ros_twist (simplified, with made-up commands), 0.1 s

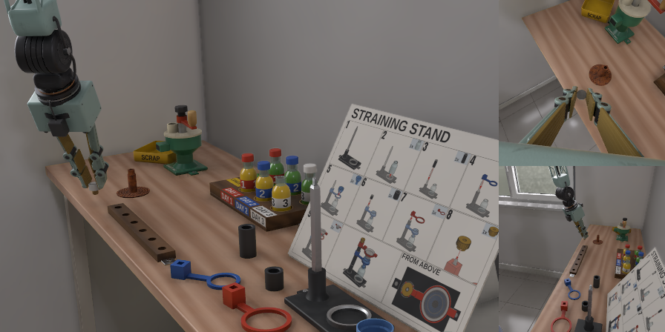R 597 707 68, 28 35 -90, 78 -63 0, 25. Base. Camera 230 -920 554, 41 87 -28, 90 -43 -5

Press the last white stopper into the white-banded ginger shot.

twist: {linear: {x: 0.137, y: -0.148, z: 0.088}, angular: {x: -0.03, y: 0.01, z: -0.19}}
gripper: {position: 0.000}
cmd_vel: {linear: {x: 0.000, y: 0.000}, angular: {z: 0.00}}
